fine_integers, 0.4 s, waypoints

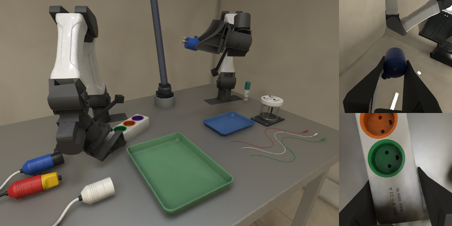R 254 -276 16, -27 38 -88, 80 59 1, 72. L 214 32 294, -12 -98 19, 99 -13 -9, 35. Camera 856 -334 386, -83 35 -43, 38 92 0
25412,-27623,1559,-12083,-24053,-3144,7171,21361,3222,29353,11112,10814,-14584,3540

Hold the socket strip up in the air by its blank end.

25648,-27928,1453,-12319,-24035,-3278,6574,21361,3218,29352,11111,10819,-14586,2540
